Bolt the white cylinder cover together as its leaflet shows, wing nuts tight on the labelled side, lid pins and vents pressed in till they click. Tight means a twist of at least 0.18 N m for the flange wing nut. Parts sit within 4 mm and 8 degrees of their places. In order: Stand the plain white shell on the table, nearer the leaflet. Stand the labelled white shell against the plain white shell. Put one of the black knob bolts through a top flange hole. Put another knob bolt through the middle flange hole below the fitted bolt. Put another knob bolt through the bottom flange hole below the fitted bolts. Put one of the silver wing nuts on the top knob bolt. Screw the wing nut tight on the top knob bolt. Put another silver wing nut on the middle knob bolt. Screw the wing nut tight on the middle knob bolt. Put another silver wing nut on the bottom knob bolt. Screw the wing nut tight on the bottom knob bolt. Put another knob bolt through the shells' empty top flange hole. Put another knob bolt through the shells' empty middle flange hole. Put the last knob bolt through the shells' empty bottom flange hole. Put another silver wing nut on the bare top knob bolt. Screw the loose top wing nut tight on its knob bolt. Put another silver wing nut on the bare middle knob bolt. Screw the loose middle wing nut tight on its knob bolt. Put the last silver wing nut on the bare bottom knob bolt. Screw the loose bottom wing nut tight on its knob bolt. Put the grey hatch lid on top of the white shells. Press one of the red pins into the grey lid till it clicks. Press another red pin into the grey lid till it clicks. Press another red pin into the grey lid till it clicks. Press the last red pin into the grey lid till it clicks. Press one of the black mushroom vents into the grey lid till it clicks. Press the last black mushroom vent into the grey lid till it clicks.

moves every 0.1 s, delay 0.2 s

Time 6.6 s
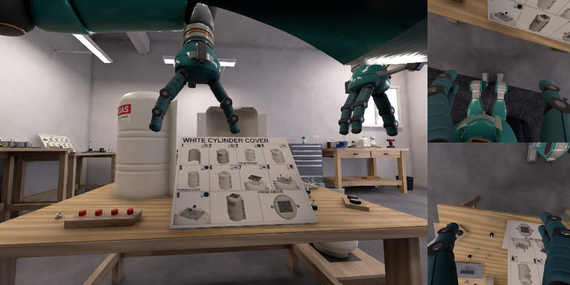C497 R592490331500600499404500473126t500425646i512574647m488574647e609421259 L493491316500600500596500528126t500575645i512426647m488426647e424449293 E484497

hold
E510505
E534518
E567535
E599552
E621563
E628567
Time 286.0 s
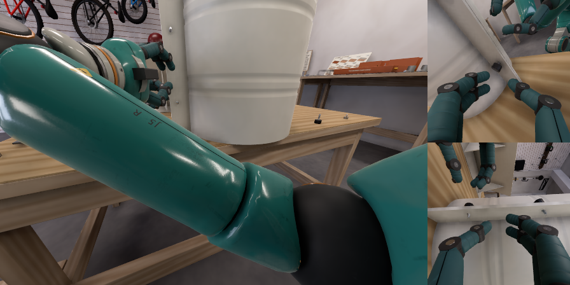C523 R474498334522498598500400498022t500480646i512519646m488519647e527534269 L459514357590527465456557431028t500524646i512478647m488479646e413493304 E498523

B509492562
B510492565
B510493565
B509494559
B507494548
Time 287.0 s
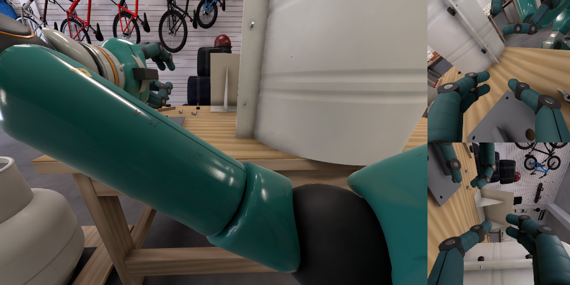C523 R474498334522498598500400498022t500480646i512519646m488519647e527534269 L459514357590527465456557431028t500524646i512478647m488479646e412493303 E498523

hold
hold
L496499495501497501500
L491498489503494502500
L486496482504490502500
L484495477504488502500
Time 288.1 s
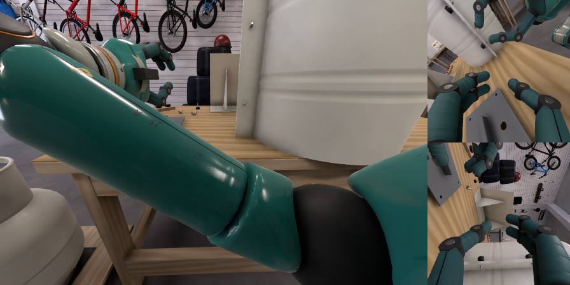C523 R474498334522498598500400498022t500480646i512519646m488519647e527534269 L450512344593536492470562427028t500524646i512478647m488479646e384504276 E498523

R494503506497496498500 L480494465507483504500e476495434
R491504509496494497500 L479494464507483504500e489511435
R484507516494491495500 L476494462508481505500e500525431
R478508521492488493500 L474493461508480505500e509529430
R472509528490483489500 L474493462508480505500e511514429
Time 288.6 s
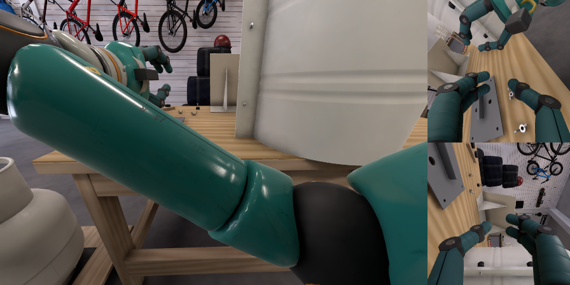C523 R471499336516502599497400502022t500480646i512519646m488519647e527534270 L437508325586542529489571430028t500524646i512478647m488479646e366500239 E498523

R466511534489478485500 L477494465507481505500e512503433
R464511537491476482500 L483496473506486504500e513503449
R464509538493476479500 L489498482504491502500
R466504535496477476500 L494499492
R470501532498478474500 L498500497500499500500
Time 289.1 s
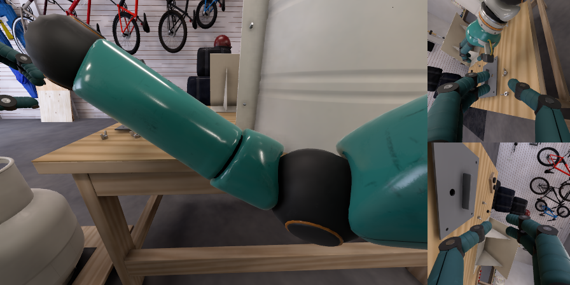C523 R454505352486518597471405513022t500480646i512519646m488519647e527528280 L424504307565543563505580440028t500524646i512478647m488479646e372507203 E498523

R474499528500479474500e501464531
R476497525502480472500e499461529 L500500500
R480495521503482471500e495461524
R483495516503483471500e493461520
R488494511503484471500
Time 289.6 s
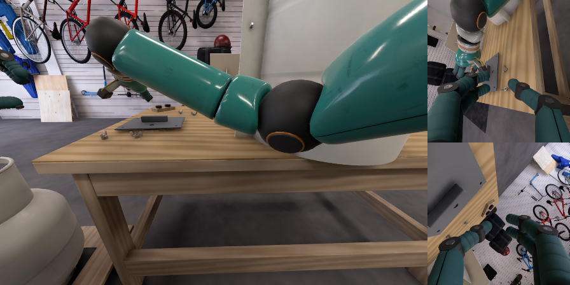C523 R437506369462534586427432495022t500480646i512519646m488519647e526510296 L423504305562543566507581441028t500524646i512478647m488479646e373508199 E498523

R491493508502484470500
R494494503501485470500
R497495498500485470500
R501498493498484470500
R504499489496483471500
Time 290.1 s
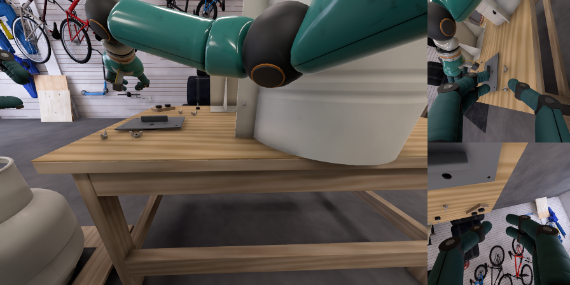C523 R430503374462551577408481467022t500480646i512519646m488519647e521490304 L423504305562543566507580441028t500524646i512478647m488479646e373508199 E498523

R507502486493483473500
R509505482492482473500
R512508478490480475500
R514511475488480477500
R517515473485479479500
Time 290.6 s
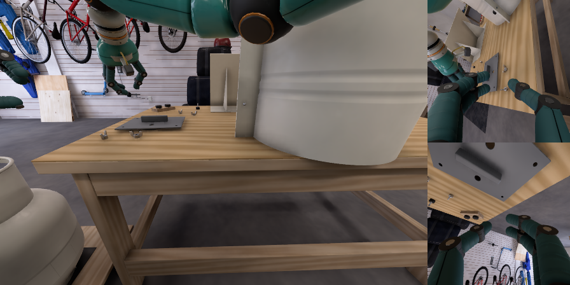C523 R433505367473575561425524438022t500480646i512519646m488519647e516477304 L423504305562543566507580441028t500524646i512478647m488479646e373508199 E498523

R518519470484478481500
R519522469482477483500
R519525467481477485500
R518525469482479487500
R516522473483482490500
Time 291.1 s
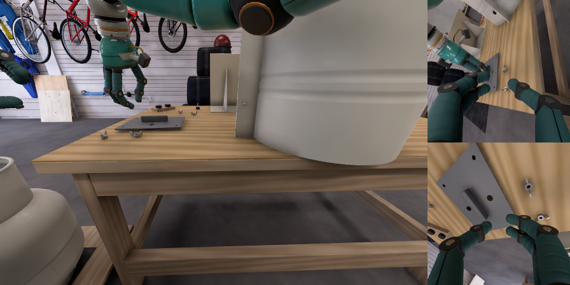C523 R442514351487595529468524408022t500480646i512519646m488519647e517475305 L423504305562543566507580441028t500524646i512478647m488479646e373508199 E498523

R512517480487487493500
R508512487492492496500
R504506493496496498500
hold
hold
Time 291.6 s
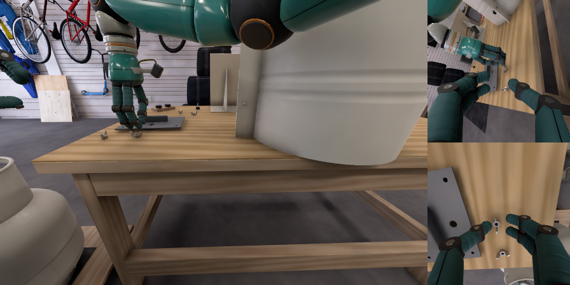C523 R450525337499600501500501400022t500480646i512519646m488519647e517480304 L423504305562543566507580441028t500524646i512478647m488479646e373508199 E498523

R497501502
R494502505
R491504507500501500500
R490506507
R492510506
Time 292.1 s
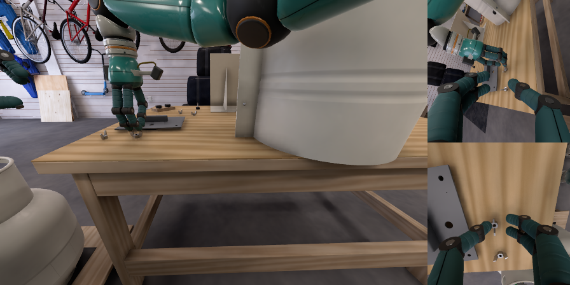C523 R450526338500600500501500400022t500480646i512519646m488519647e515479303 L423504305562543566507580441028t500524646i512478647m488479646e373508199 E498523

R496512504
R498512502
R499509500
R500505499
hold
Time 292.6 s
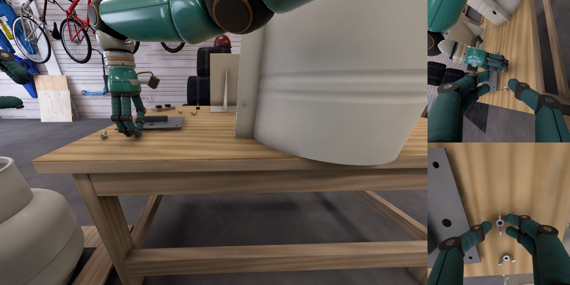C523 R446531340500600500500500400022t500480646i512519646m488519647e508476299 L423504305562543566507580441028t500524646i512478647m488479646e373508199 E498523

hold
hold
R500501500t500505500i500496500m500495500
R500502501
R500502500t500505500i500496500m500495500
Rt500505500i500496500m500495500
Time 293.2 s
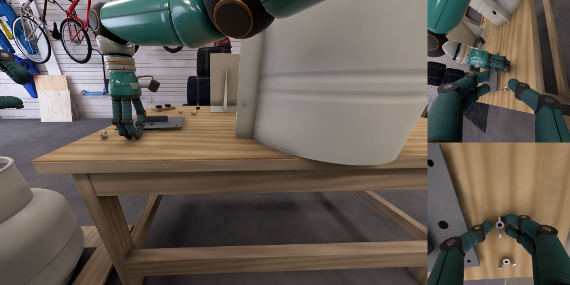C523 R446532340500600500500500400018t500482646i512518646m488517647e509477299 L423504305562543566507580441028t500524646i512478647m488479646e373508199 E498523

Rt500505500i500496500m500495500
Rt500505500i500496500m500495500
Rt500506500i500496500m500495500
Rt500501499i500496500m500500499
Rt500503499i500499500m500497499
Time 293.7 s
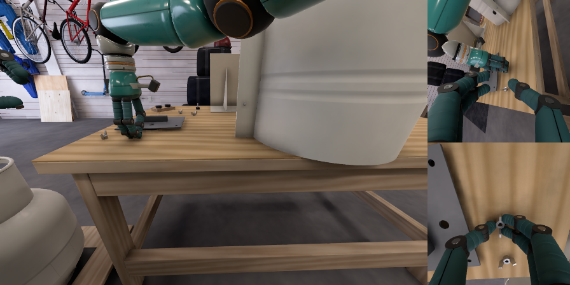C523 R446532340500600501500501400007t500487646i512512646m488511647e509477299 L423504305562543566507580441028t500524646i512478647m488479646e373508199 E498523

Rt500506497i500497498m500495498
Rt500507497m500494498
Ri500496498
hold
R500502500t500506498
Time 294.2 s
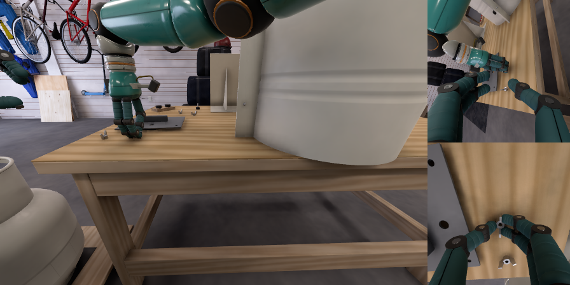C523 R446532340500600500500500400005t500488645i512512646m488510647e509477299 L423504305562543566507580441028t500524646i512478647m488479646e373508199 E498523

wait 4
R500500500
R500496500
R500489500
R500482500t500505498m500496499
R500482499t500504499i500497499m500497499
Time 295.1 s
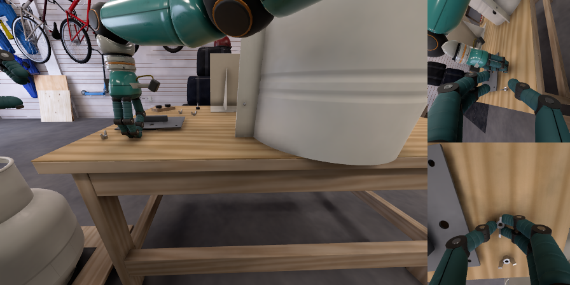C523 R446532340500600500500500400005t500488646i512512646m488510647e509477299 L423504305562543566507580441028t500524646i512478647m488479646e373508199 E498523

R500485499
R500492500
hold
hold
R497495500503500501500
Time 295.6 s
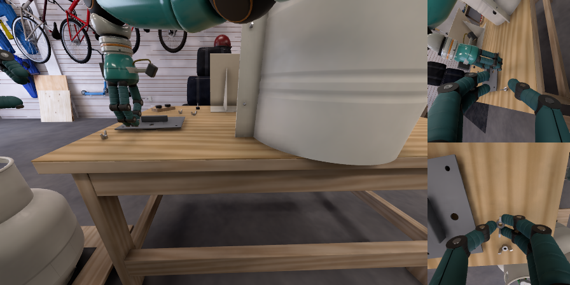C523 R446524340500600500500500400006t500488646i512512646m488510647e509473300 L423504305562543566507580441028t500524646i512478647m488479646e373508199 E498523

R494489499507500502500
R491480499512500502500
R487472498518500504500
R482463497524500506500e509493508
R479457497527501506500e505485504
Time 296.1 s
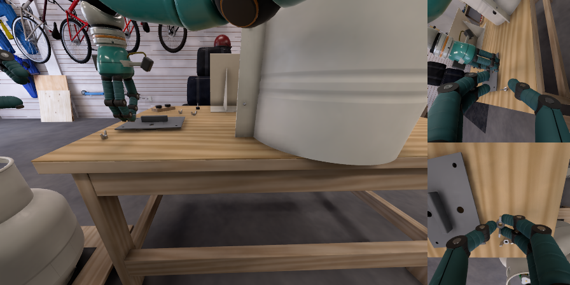C523 R444519340498599510500510401005t500488646i512512646m488510647e511474301 L423504305562543566507580441028t500524646i512478647m488479646e373508199 E498523

R477454497528500506500
R476455497529500506500
R477455497530500507500
R478457497529500507500
R480462498525500506500
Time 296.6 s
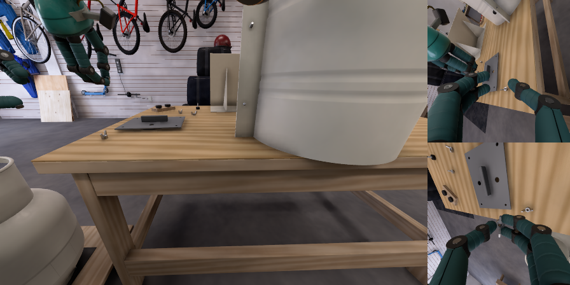C523 R432495339487581558496558418005t500488646i512512646m488510647e512466303 L423504305562543566507580441028t500524646i512478647m488479646e373508199 E498523

R484470498520500504500
R489479499515500503500
R493486500509500502500
R497493500504500501500
hold
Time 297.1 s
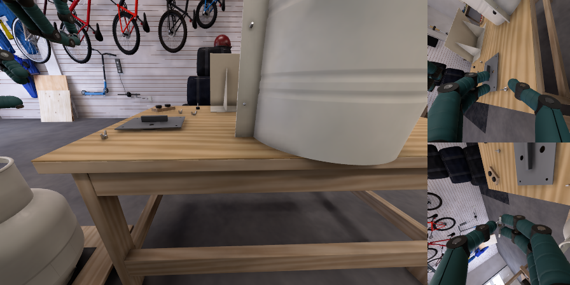C523 R422476339480548586489586450005t500488646i512512646m488510647e507459299 L423504305562543566507580441028t500524646i512478647m488479646e373508199 E498523

hold
hold
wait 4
R500501501
hold
R500500500501500500500
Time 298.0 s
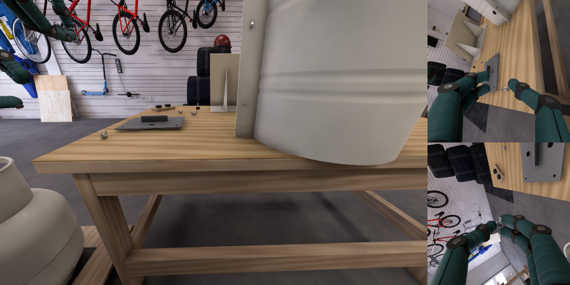C523 R421474339480545587488587453005t500488646i512512646m488510647e507459298 L423504305562543566507580441028t500524646i512478647m488479646e373508199 E498523

hold
R500497500 L500497500
R500489499e500496498 L500490500501500500500e500492499
R501480499e500491496 L500481500e500484499
R500476499e500485494 L500476499e499478500
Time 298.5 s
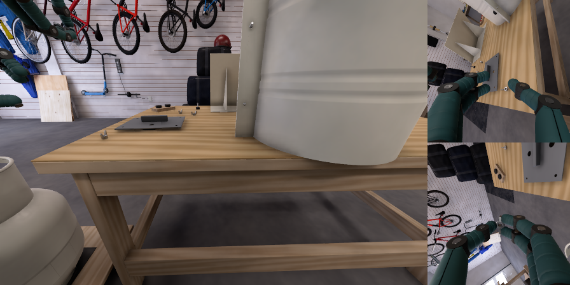C523 R421474339480544588488588453005t500488646i512512646m488510647e507459298 L422503305562543566507581441028t500524646i512478647m488479646e373508199 E498523

R500477500e499484494 L500476500e497477501
R500478501e499485495 L500478501e497478501
R500485501e500489496 L500484501e499482500
R500492501e500495497 L500492500e501488499
R500499500 Le502496499
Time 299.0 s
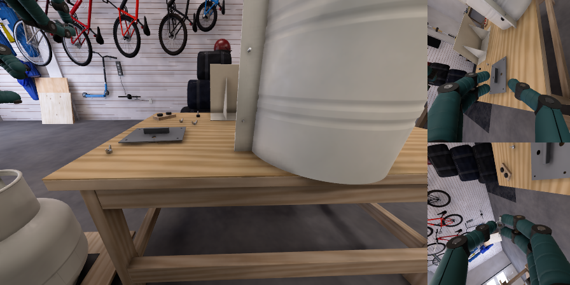C523 R421472339480544588488588453005t500488646i512512646m488510647e506463295 L423502305562542566507581442028t500524646i512478647m488479646e372509200 E498523

hold
hold
L500499500
hold
L500499500499500500500 B498499495
B493497482
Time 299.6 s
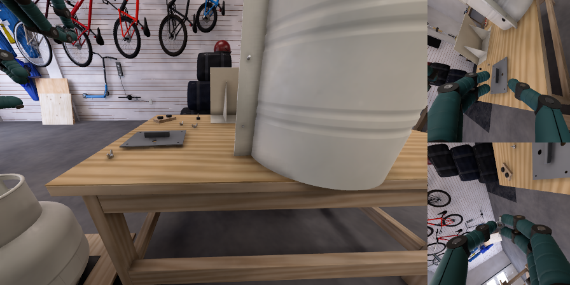C523 R421474339480544588488588453005t500488646i512512646m488510647e506465294 L423504305562542566507581442028t500524646i512478647m488479646e373509199 E498523

B486494466
B479492451
B475490441
B472489435
L500500500 B472489435
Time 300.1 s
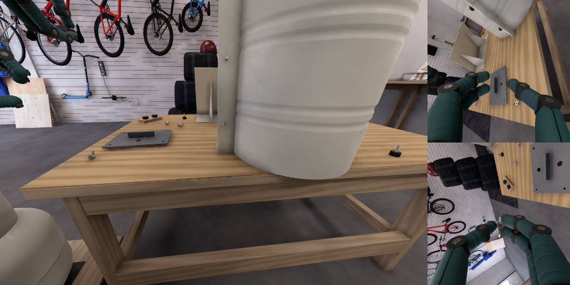C523 R421474339480544588488588453005t500488646i512512646m488510647e506465294 L423504305562543566507580441028t500524646i512478647m488479646e372508199 E498523

B474490439
R499500500 B478492447
B484494460
B490496476
hold
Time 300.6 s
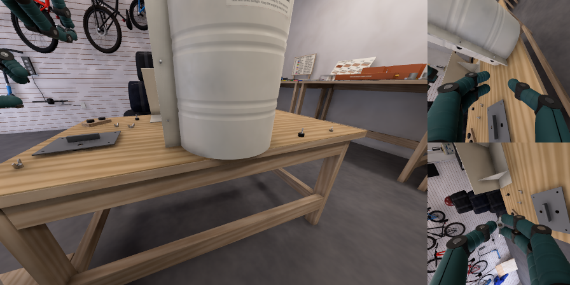C523 R421474339480544588488588453005t500488646i512512646m488510647e506465295 L423504305562543566507580441028t500524646i512478647m488479646e372508200 E498523

hold
hold
hold
hold
hold
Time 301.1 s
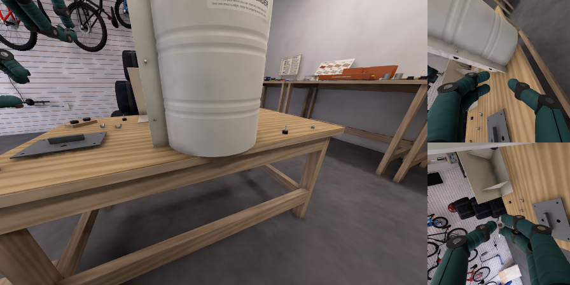C523 R421474339480544588488588453005t500488646i512512646m488510647e506465294 L423504305562543566507580441028t500524646i512478647m488479646e372508199 E498523

hold
E502496
E511477
E524449
E536425
E538419
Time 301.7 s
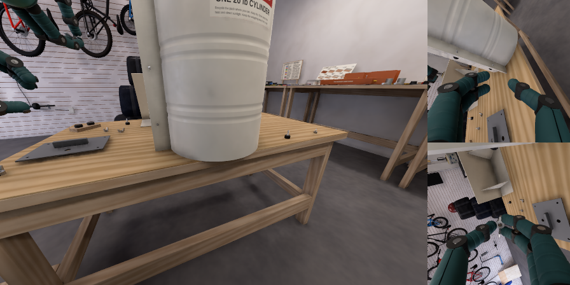C520 R424476341482544588487588454005t500488646i512512646m488510647e508466294 L425505307564543564505580441028t500524646i512478647m488479646e372509203 E500520

E530435
hold
hold
hold
hold
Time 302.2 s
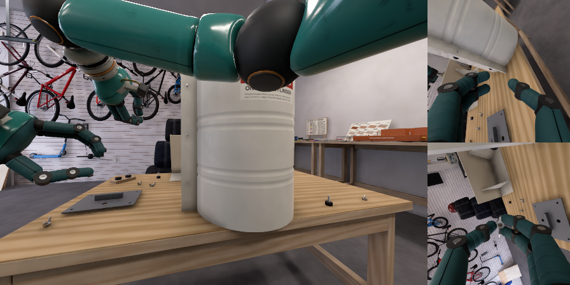C500 R444484353496544590479588456005t500488646i512512646m488510647e519475294 L438514319573543553496580441028t500524646i512478647m488479646e370518224 E509501

hold
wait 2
R498498499500501504500 Lt500506500i500494500m500493501
R495495497501503508500
R492490494501504514500
R491486492501506521500 Lm500498500
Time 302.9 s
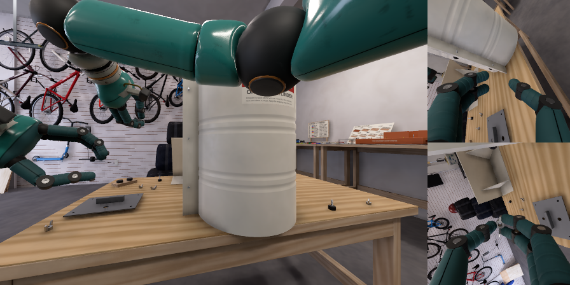C500 R444484353496544590475587457005t500488646i512512646m488510647e519475293 L439514319573543553496580441034t500526646i512475647m488475647e370518225 E509500

R491484491501508527500
R493483491502509530500
R497483491502509532500t500505497 L502496504499502498500
R502483492501508532500t500506497 L504492509498505496500
R507484494501508532500 L508485516497508494500
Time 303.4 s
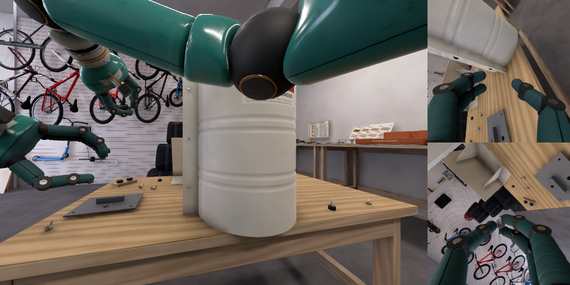C500 R439475348489538592433566465005t500488646i512512646m488510647e516477292 L439514320574543553496580441040t500529646i512472647m488472647e370518225 E509500

R511486495501508532500t500506498i500496499m500496499 L511479523496512491500
R516487496500507532500 L514473530496516489500
R521487497500507533500 L517467535496519487500
R527489498500507533500m500495498 L518465537497521488500
R530490498500506532500 L518465536499521489500
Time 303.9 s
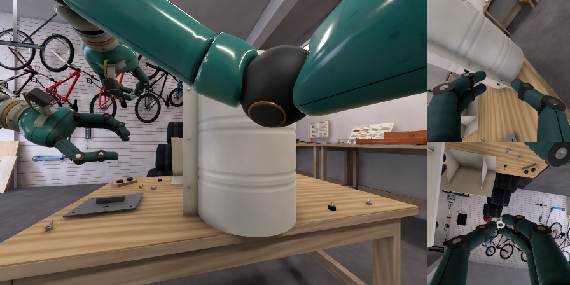C500 R445467345481529594404513477005t500489646i512512647m488510647e520486293 L445502331589532531495577436040t500530646i512472647m488472647e369516246 E509500

R534492499500505531500 L518466535502518491500e524484564
R537493499500504531500m500496499 L517467534503516492500
R541494500500504531500m500496498 L517466534505515492500
R546495501500504532500 L519465536507514492500
R547497501500503530500 L520464537509512492500
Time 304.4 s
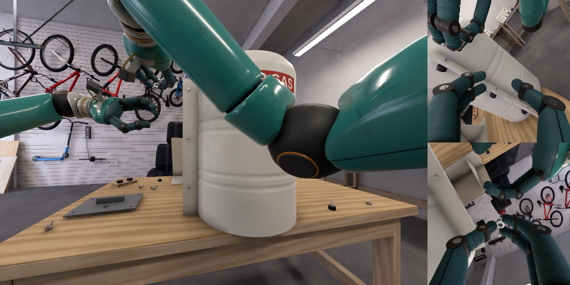C500 R464461344476517596412454486005t500489646i512512647m488510647e530502294 L455484350599514496486579441040t500530646i512472647m488472647e381508283 E509500

R542498501500502525500i500495498 L519464535510509492500
R532498501500501518500t500504498i500497498m500497499e515520494 L517467532511506493500
R520499501500501511500e510511496 L515474526510504494500
R510499500500500506500i500497499 L510481519507502495500
R503500500500500502500 L506487513505500497500
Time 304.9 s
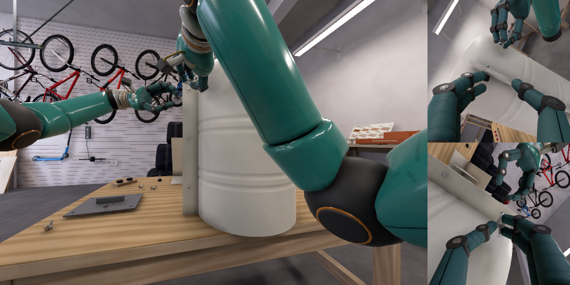C500 R485459345474506596442419490005t500488646i512512646m488510647e540518290 L465465368597503478488590459040t500530646i512472647m488472647e406495311 E509500

L503494507
hold
hold
hold
hold
L500500500501500499500
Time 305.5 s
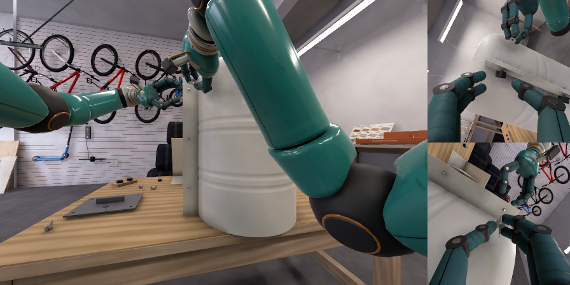C500 R487460345474505596445417490005t500488645i512512646m488510647e542520289 L468460372597500477491593465040t500530646i512472647m488472647e415486316 E509500

hold
R499500500 L500500500500500500500
hold
hold
hold
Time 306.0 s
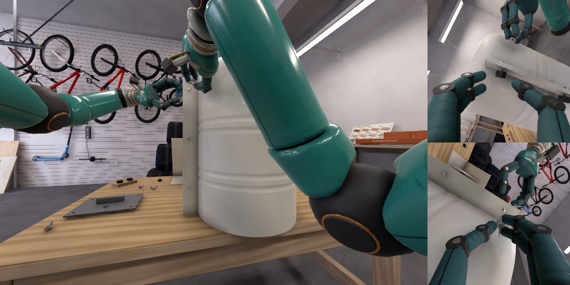C500 R487460345474505596445417490005t500488645i512512646m488510647e542520289 L468460372597500477492593465040t500530646i512472647m488472647e415486316 E509500

L503501500t500498500i500501500m500501500
L507502501499501500500t500491497i500507498m500507498
L512503502t500496500i500504500m500504500
L514503501499501501500t500491498i500506499m500507499
L514503499t500484495i500512497m500513497
L513501498t500502500i500499500m500499500
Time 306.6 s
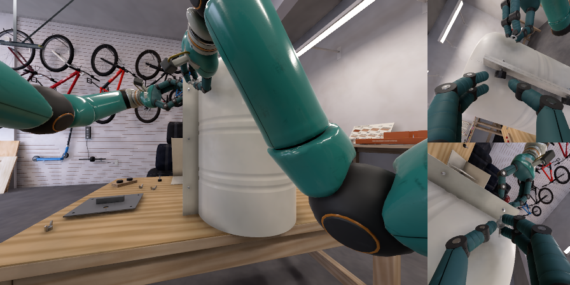C500 R487460345474505596445417490005t500488645i512512646m488510647e541520289 L472461373597500475491593464030t500524645i512476646m488477646e416487317 E509500

L510500498t500508502
L507500498
Li500497501
L501500500
hold
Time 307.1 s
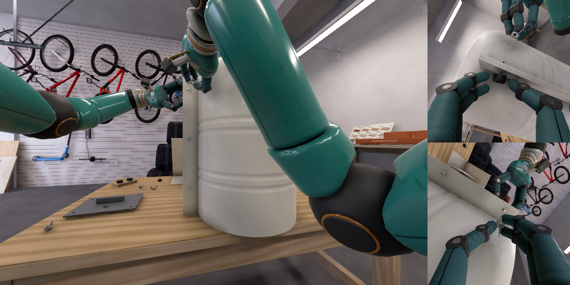C500 R487460345474505596445417490005t500488645i512512646m488510647e541520289 L478462372597501475490593464030t500524645i512477646m488477646e418489317 E509500

hold
Lt500496500i500504500m500503500
Li500505500m500504500
Lt500496500i500505500
Lt500496500i500505500m500504500
Lt500496500i500505500m500504500
Lt500496500i500505500m500504500
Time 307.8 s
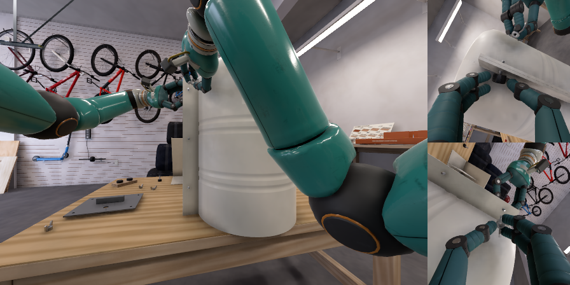C500 R487460345474505596445417490005t500488645i512512646m488510647e541520289 L478462372597500475490593464024t500521645i512480647m488480646e418489317 E509500

Lt500496500i500505500m500504500
Lt500501500i500500499m500504500
Li500500499m500504500
Lm500504501
Lm500504500
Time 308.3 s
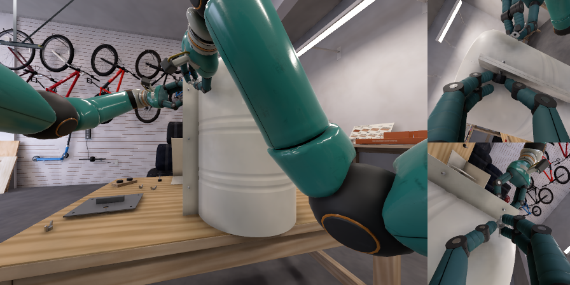C500 R487460345474505596445417490005t500488645i512512646m488510647e542520289 L478462372597500475490593464016t500518646i512483647m488485646e418489317 E509500

Lm500505500
Lm500505500
Lm500505500
Lt500495499i500504499m500503499
Lt500483493i500513495m500511494
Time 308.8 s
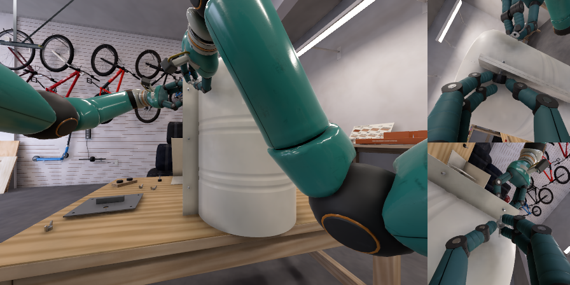C500 R487460345474505596445417490005t500488645i512512646m488510647e542520289 L478462372597500475490593464015t500519645i512483647m488492647e418489317 E509500

Lt500473486i500521491m500518489
Lt500473485i500524489m500518489
Lt500477487i500528487m500512493
Lt500479489i500530486m500509496
L499500499500498500500
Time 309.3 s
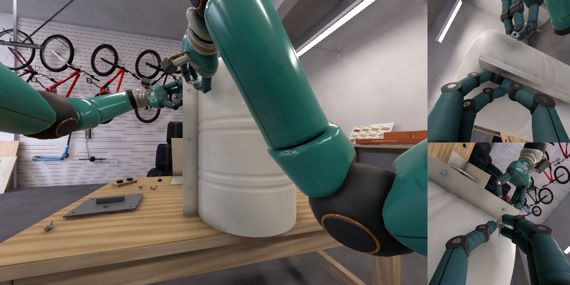C500 R487460345474505596445417490005t500488645i512512646m488510647e541520289 L478462372597501475490593464001t500511642i512481647m488505640e418489317 E509500

L499500498500496500500
L498500497501494500500
L499499496501493500500
L499499496500492500500
L498499496500492500500e481511489
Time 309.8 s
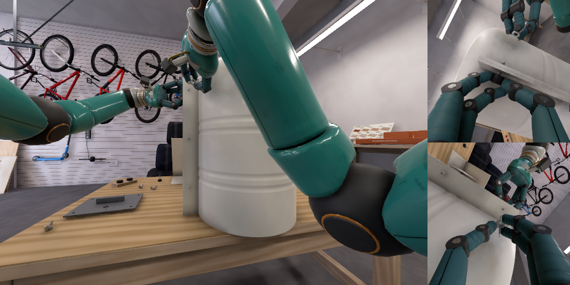C500 R487460345474505596445417490005t500488645i512512646m488510647e542520289 L477462371598501481492593464000t500511643i512482647m488506640e415493315 E509500

L498499496501493500500
R500499499 L499499496501493500500i500531485m500509495
Rt500504499i500496498 L499499496500494500500
L499499496500495500500
hold
